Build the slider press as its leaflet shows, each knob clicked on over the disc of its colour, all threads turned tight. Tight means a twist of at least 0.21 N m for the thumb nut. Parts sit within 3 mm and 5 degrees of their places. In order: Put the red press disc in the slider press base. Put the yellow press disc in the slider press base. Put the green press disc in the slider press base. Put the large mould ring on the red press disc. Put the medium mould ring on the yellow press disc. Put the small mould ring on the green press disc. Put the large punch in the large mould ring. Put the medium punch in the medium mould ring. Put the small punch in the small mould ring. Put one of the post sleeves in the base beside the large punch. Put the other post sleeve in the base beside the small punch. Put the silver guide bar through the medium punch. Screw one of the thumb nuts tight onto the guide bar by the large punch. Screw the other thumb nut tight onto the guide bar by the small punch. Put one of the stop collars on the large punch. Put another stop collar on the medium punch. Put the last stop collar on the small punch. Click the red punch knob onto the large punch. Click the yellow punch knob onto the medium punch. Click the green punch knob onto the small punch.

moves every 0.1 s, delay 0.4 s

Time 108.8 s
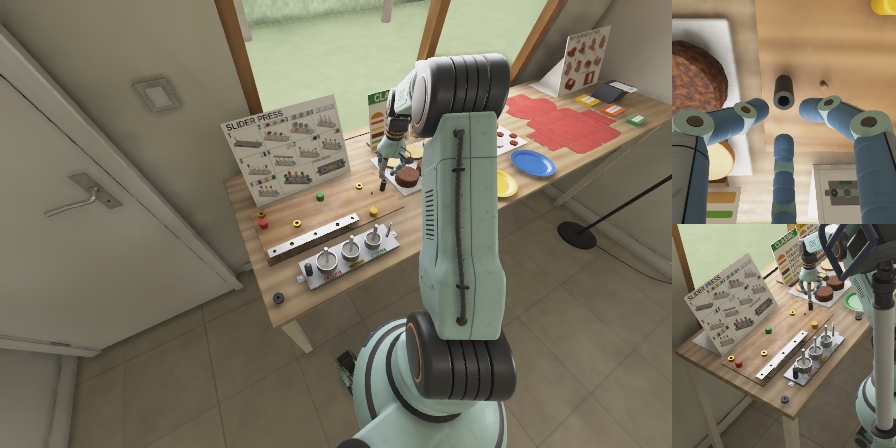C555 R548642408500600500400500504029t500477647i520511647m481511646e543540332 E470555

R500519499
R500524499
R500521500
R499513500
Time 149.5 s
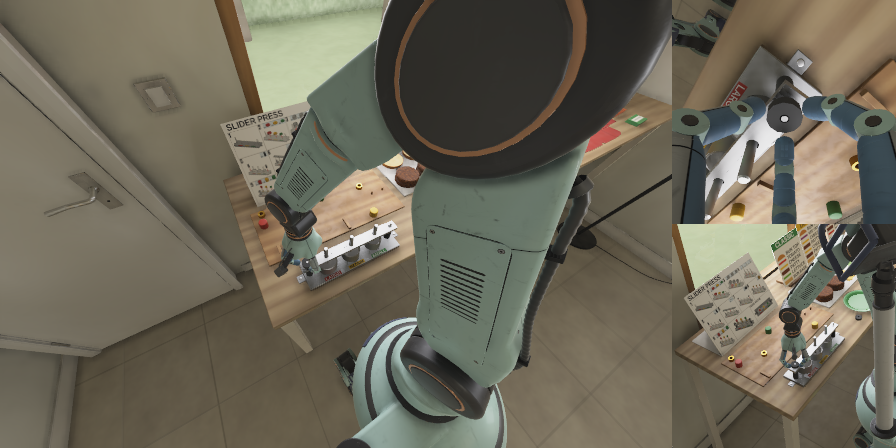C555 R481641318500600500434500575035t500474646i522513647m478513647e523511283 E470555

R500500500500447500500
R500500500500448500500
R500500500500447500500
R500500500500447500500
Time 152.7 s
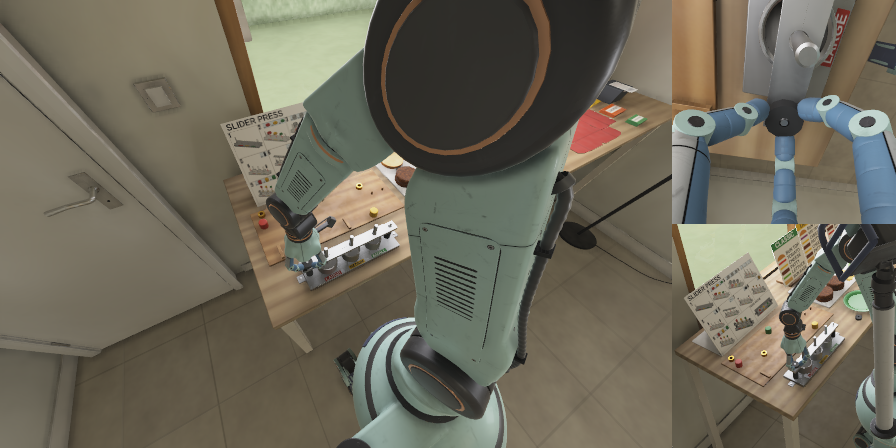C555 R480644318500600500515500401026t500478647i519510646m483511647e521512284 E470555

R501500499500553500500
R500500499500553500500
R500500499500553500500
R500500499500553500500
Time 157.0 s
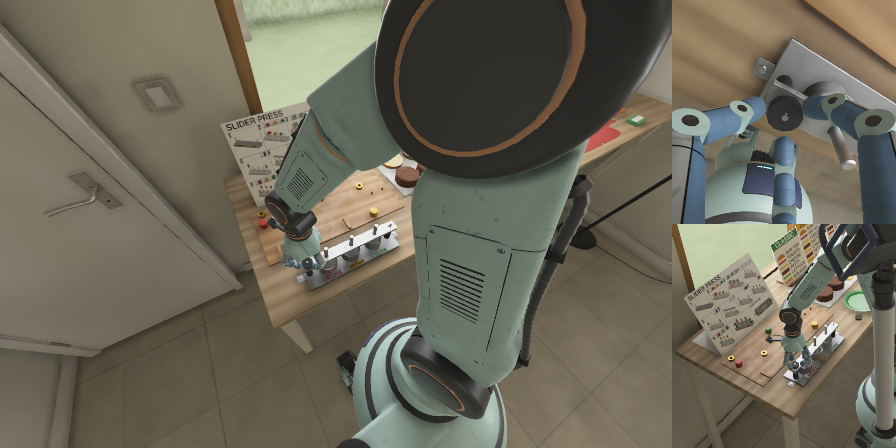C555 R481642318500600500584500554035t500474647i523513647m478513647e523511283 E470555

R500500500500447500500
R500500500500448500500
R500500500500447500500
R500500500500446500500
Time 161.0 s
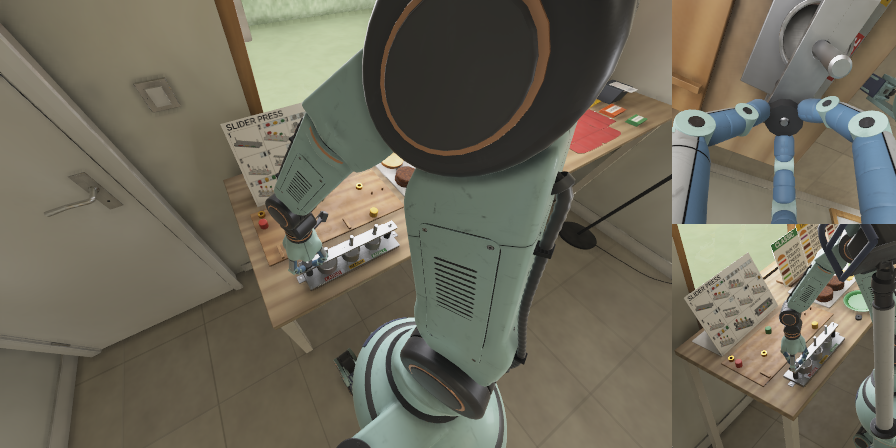C555 R480644318500600500543500410025t500479646i518511646m483510646e521512284 E470555

R501500499500554500500
R501500499500554500500
R500500499500553500500
R500500499500553500500
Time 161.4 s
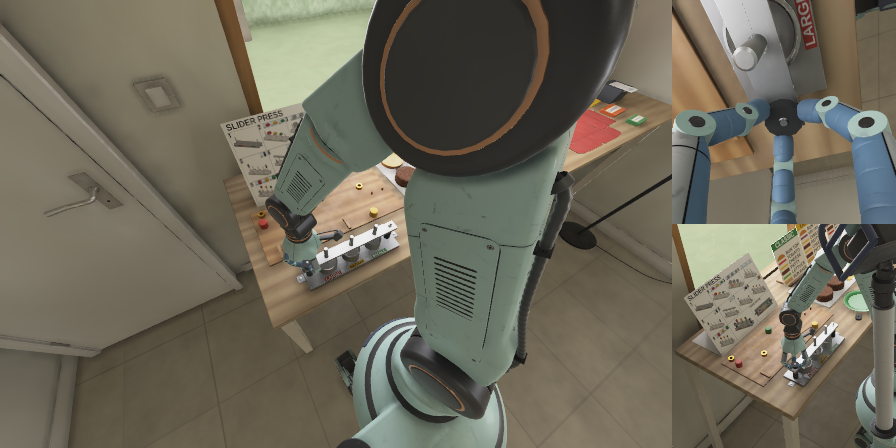C555 R480644318500600500456500410025t500479647i518510646m482510646e521512284 E470555

R500500499500553500500
R500500499500553500500i491492495m512495495
R500500499500553500500
R500500499500554501500
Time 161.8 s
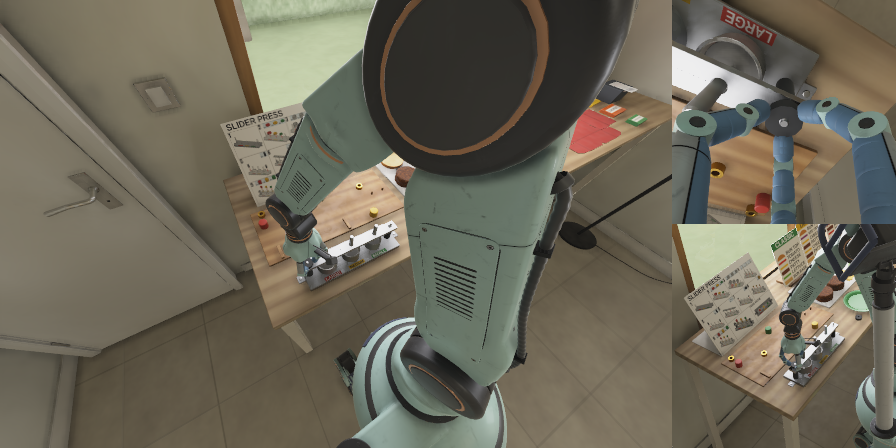C555 R481644318500600500405500470025t500479647i518511646m482510646e521512284 E470555

R500500499500554501500
R499500499500552500500
R499500499500552500500
R499500499500553500500
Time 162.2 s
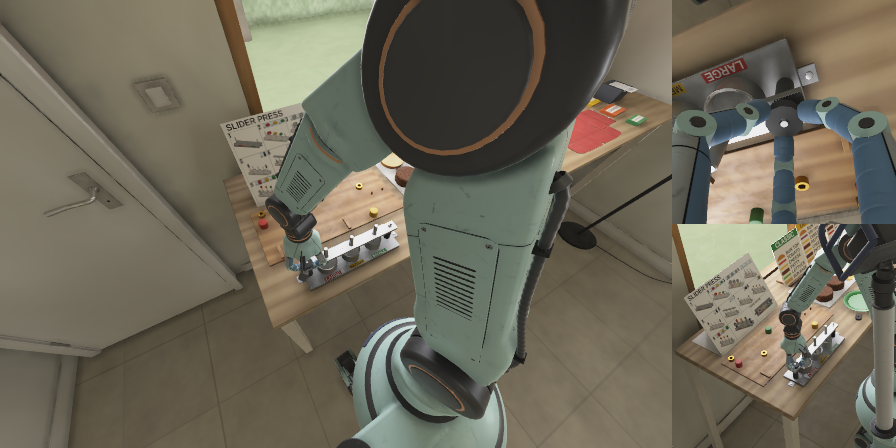C555 R481644318500600500408500538025t500479647i518511646m482510646e521512285 E470555

R499500499501554500500
R499500499501553500500
R499500500500553500500
R499500500500553500500i489493495m510492495
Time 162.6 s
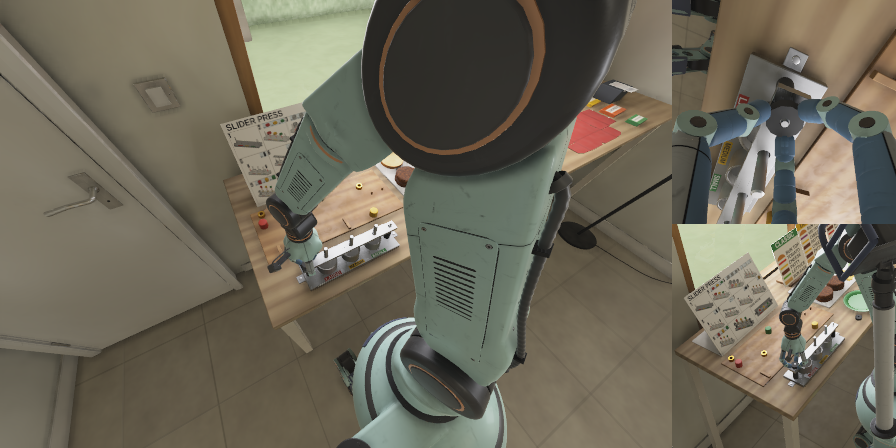C555 R481644318500600500474500596025t500479646i518511646m483511646e521512285 E470555

R499500500501553500500
R499500500501553500500
R500500500500553500500
R500500500500554500500
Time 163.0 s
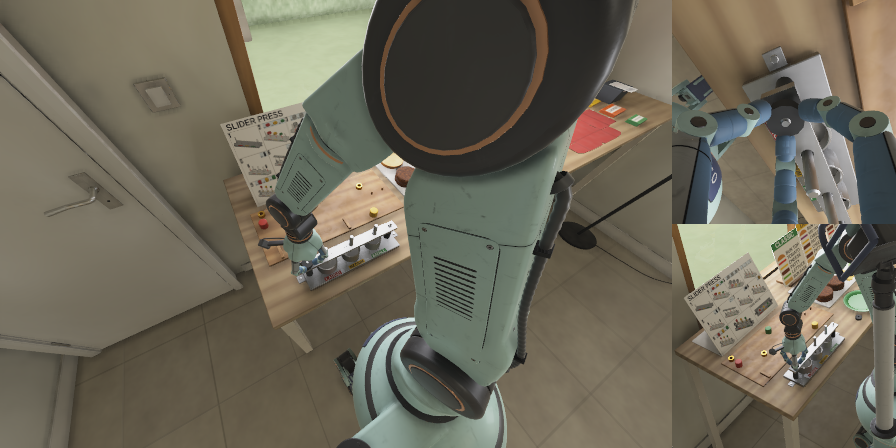C555 R481644318500600500543500590025t500480646i519511646m483511646e521512285 E470555

R500500500500549500500
R500500500500530500500
hold
hold
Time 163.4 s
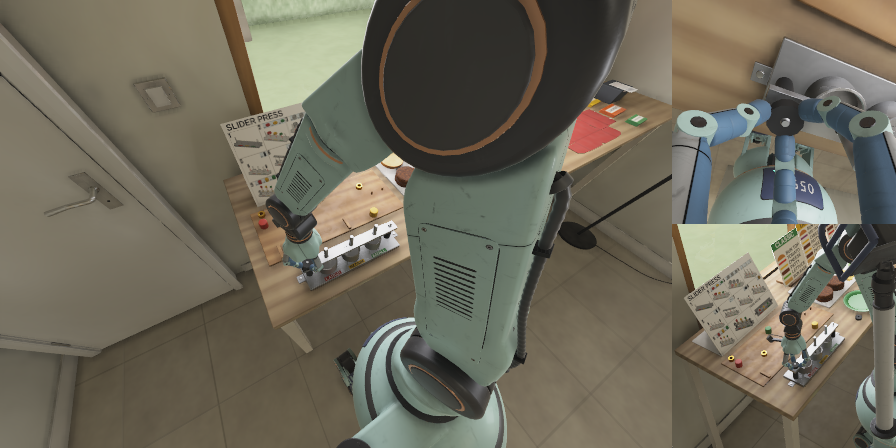C555 R481644318500600500598500522025t500479646i519511646m483510646e521512285 E470555

R500500500500500500500
Rt500506497i491495496m507495496
R500499500t500502499i497498499m503498499
Rt500499500i501501500m499501500
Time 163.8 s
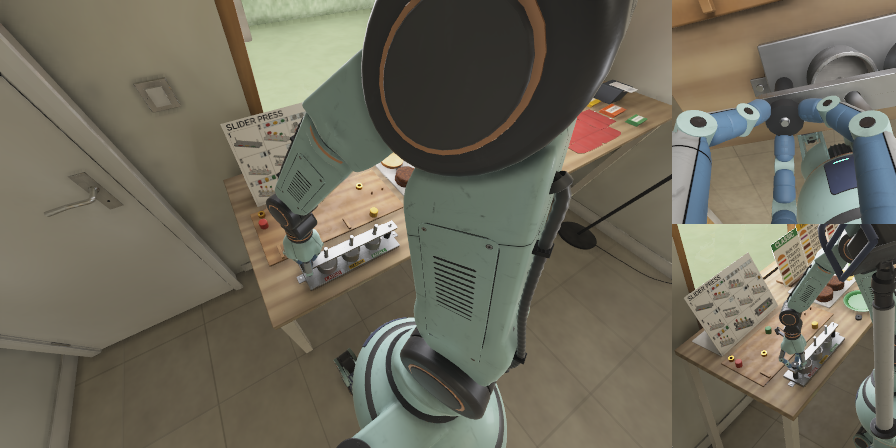C555 R481644318500600500597500475025t500479647i519511646m483510646e521512285 E470555

Rt500497500i503502500m497502500
Rt500496500i503502500m497502500
hold
Rm498501500
Rm498501500
hold
R500498500
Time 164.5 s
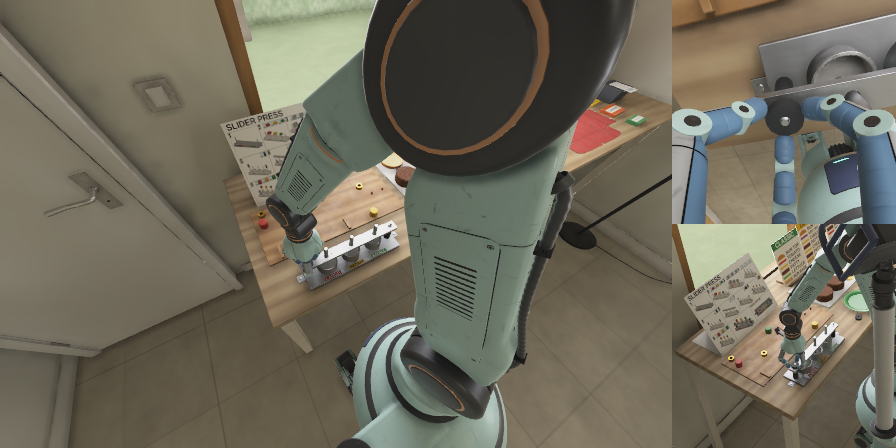C555 R480644318500600500597500475034t500475647i522513647m480512647e521512284 E470555

R500495500500496500500m499500500
R500495500500478500500
R500497500500458500500
R500498500500449500500
R500498500500448500500
R500499500500446500500
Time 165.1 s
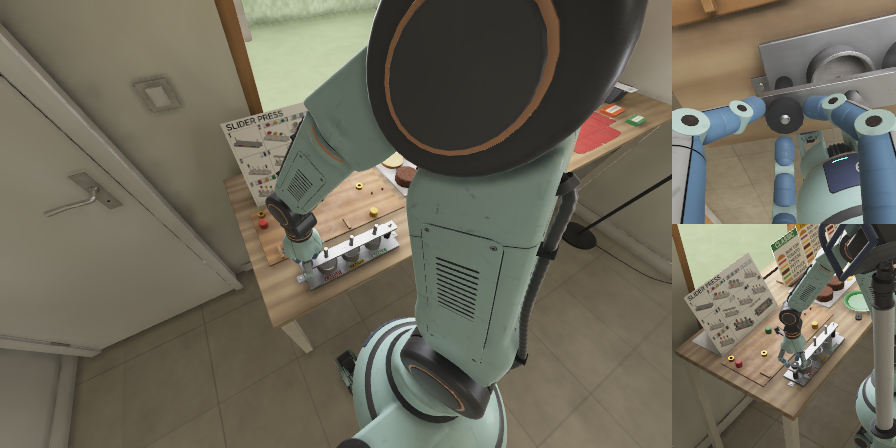C555 R480643318500600500597500477036t500474647i523513647m478513647e522512284 E470555

R500500500500446500500
R500500500500447500500
R500500500500447500500
R501500500499448500500
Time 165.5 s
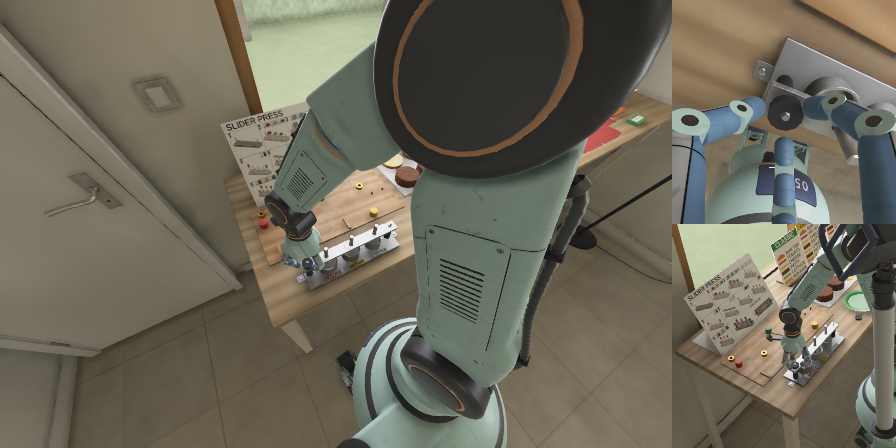C555 R480642318500600500589500545036t500474647i523513647m477513647e523511283 E470555

R501500500499448500500
R500500501500447500500
R499500500500447500500
R499500500500447500500
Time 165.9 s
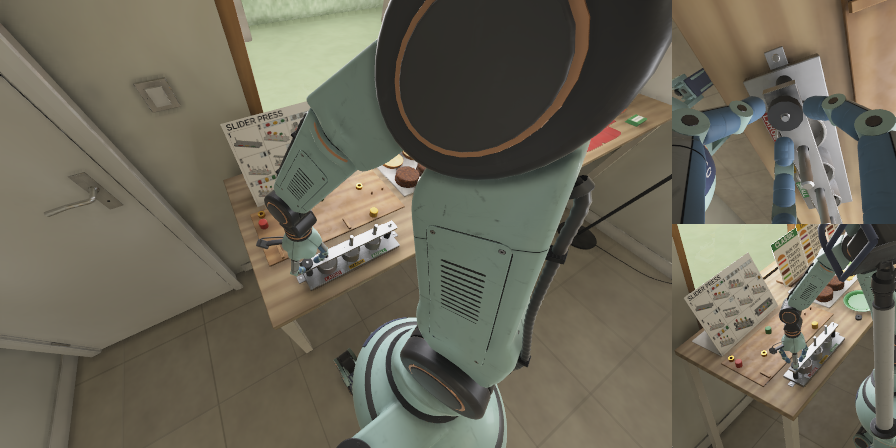C555 R480641318500600500537500593036t500474647i523513647m477513647e523511283 E470555

R500500500500447500500
R501500500500448500500
R500500500500447500500
R500500500500447500500
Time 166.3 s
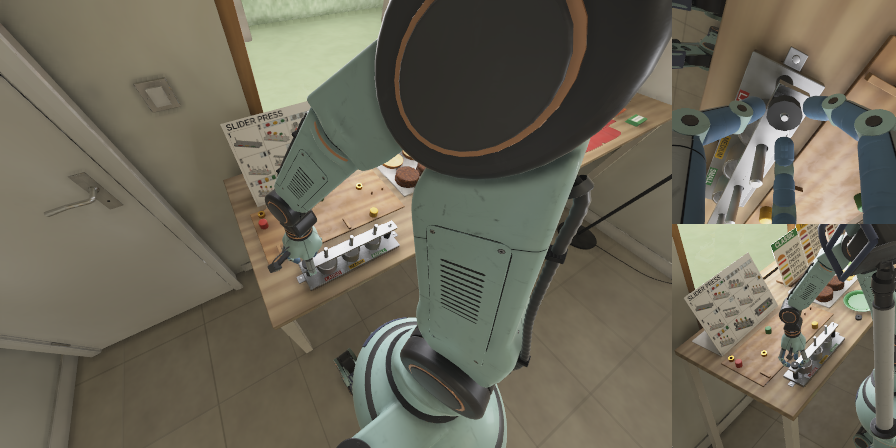C555 R481641318500600500459500591036t500474647i523513647m477513647e523511283 E470555

R500500500500448500500
R500500500500447500500
R500500500500447499500
R500500500500447499500
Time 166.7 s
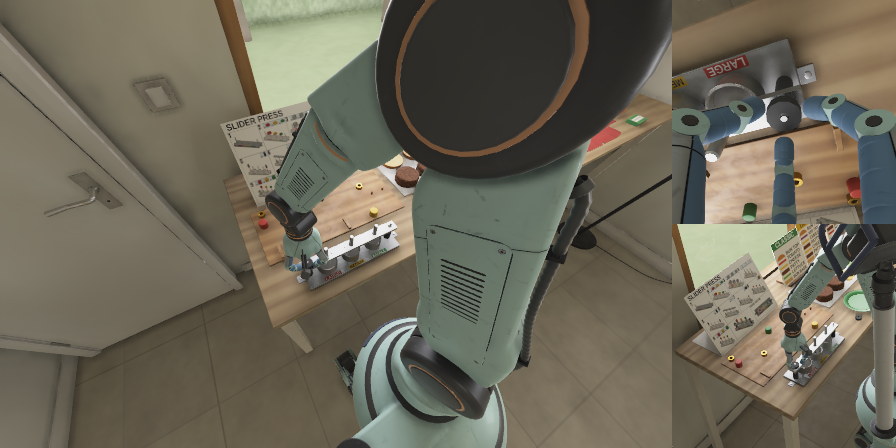C555 R481641318499600500403499524036t500474647i523513647m477513647e523511283 E470555

R500500500500447500500
R500500500500447500500
R500500500500448500500
R500501500499448500500
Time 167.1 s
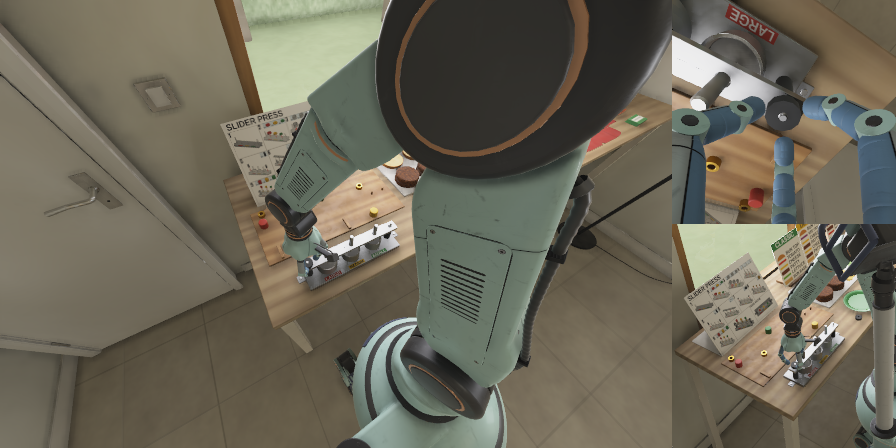C555 R481641318500600500415500447036t500474647i523513647m477513647e523511283 E470555

R500502500499446500500
R500502500500446500500
R500502500500450500500
R500504500500469500500
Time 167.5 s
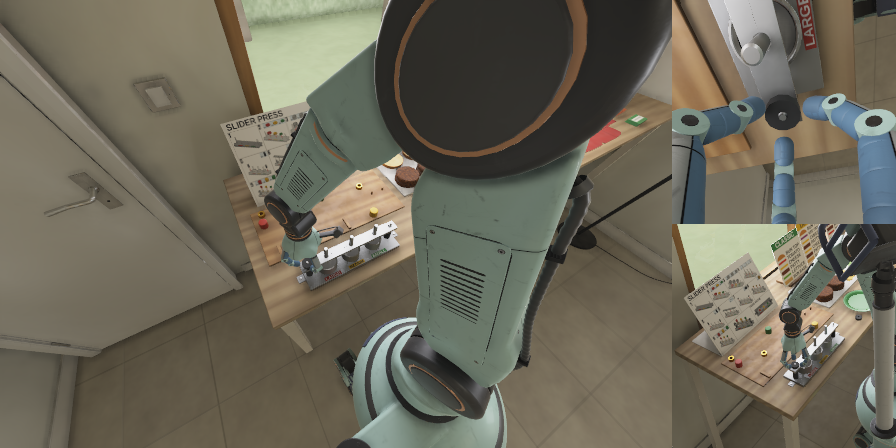C555 R481641318500600500470500405036t500474647i523513647m477513647e523511283 E470555

R500506500
hold
hold
R500500500
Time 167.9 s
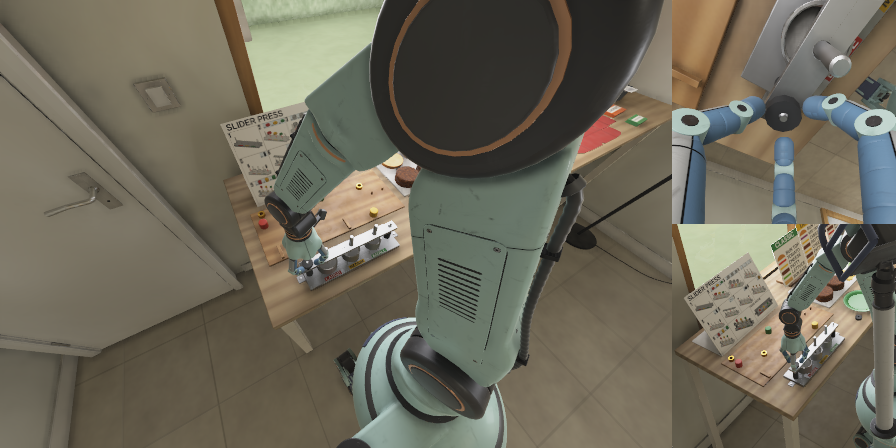C555 R481642318500600500548500412036t500474647i523513647m477513647e522512284 E470555

hold
Rt500505500i495497500m504497500
hold
Rt500505500i495497500m504497500
Rt500500499i495497500m505498500
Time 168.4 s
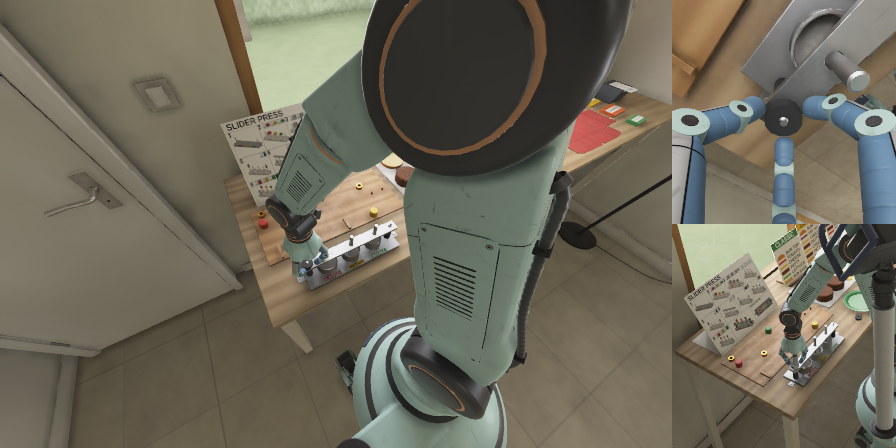C555 R481644318500600500563500422036t500474647i523513647m477513647e521512285 E470555

Rt500502499i498499499m501500499
Rt500510496i488493494m511494495
Rt500519492i478488487m521488488
Rt500524488i472484481m527484482
R500500500500503500500
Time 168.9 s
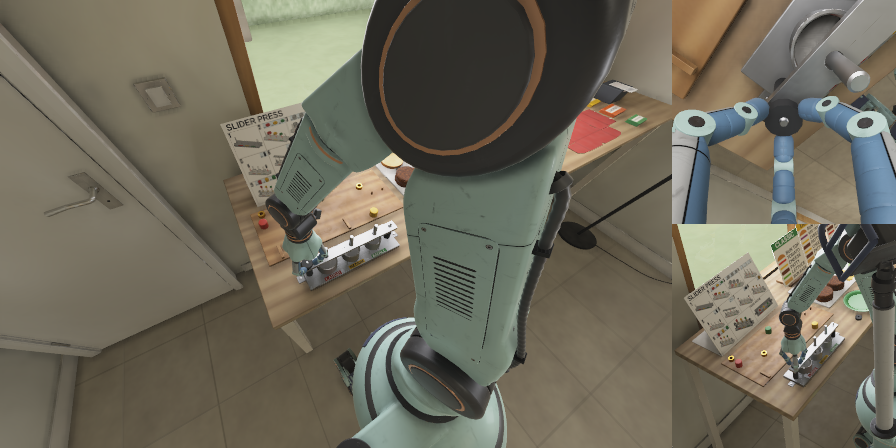C555 R481644318500600500563500422027t500478647i519511647m481511647e521512285 E470555

R500500500500521500500i473483481
R500499500500541500500t500521489m526486483
R501499500500549500500
R501500500500551500500
R501500499500550500500
